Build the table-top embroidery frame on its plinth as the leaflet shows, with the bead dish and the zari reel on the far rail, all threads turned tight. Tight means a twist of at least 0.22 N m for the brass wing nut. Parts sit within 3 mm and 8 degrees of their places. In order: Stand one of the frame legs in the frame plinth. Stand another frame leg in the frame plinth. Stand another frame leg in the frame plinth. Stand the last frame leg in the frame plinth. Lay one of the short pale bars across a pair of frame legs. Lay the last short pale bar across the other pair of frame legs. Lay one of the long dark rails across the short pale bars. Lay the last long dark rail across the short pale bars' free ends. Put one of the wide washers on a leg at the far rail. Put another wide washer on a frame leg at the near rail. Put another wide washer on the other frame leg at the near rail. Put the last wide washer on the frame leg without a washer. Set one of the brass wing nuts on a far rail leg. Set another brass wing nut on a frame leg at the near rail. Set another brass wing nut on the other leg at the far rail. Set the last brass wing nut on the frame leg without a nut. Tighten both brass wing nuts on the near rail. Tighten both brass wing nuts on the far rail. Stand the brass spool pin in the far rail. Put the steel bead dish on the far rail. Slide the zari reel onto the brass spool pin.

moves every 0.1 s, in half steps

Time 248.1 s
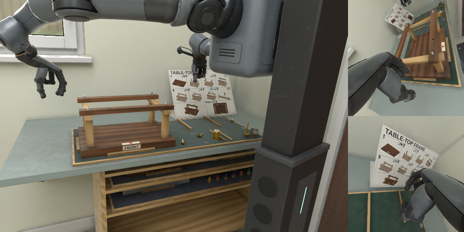C517 R530548555498600498527502596014t517525608i526568609m506544575r487540566e611472553 L394546461500600500447500415045t516484624i526423625m506423624r487459566e446479391

R619544508e607502476
R616546501502500499500e598500469
R614550493e591500464
R613554489e581496459
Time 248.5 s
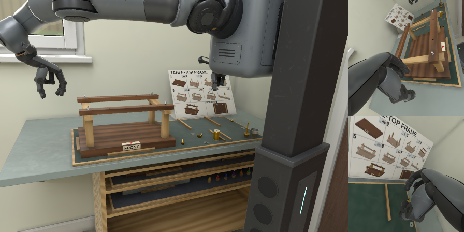C517 R558559556499600499527501596014t517525608i526568609m506544575r487540566e633472546 L394546461500600500447500415045t516484624i526423625m506423624r487459566e446479390

R611560486
R605564482
R601572477
R593578474502500499500
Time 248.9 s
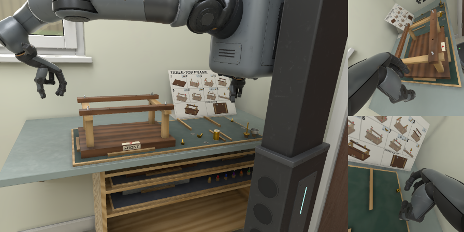C517 R581573552499600499527501596014t517525608i526568609m506544575r487540566e647472538 L394546460500600500447500415045t516484624i526423625m506423624r487459566e446479391

R580588475
R566592476
R543586484
R524572490
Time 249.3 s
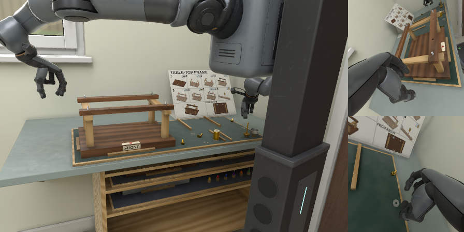C517 R596592547499600500527500596014t517525608i526568609m506544575r487540566e649479536 L394546460500600500447500415045t516484624i526423625m506423624r487459566e446479390

R508542494
hold
R498500501
hold
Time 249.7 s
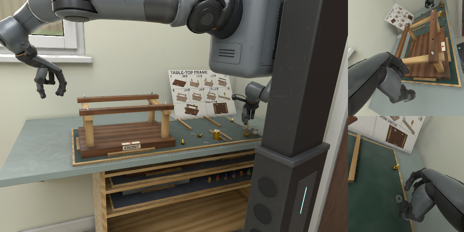C517 R597597547499600500527501596014t517525608i526568609m506544575r487540566e648483537 L394546460500600500447500415045t516484624i526423625m506423624r487459566e446479390

R498502501
R499518503
R498534505500502500500
R499536503
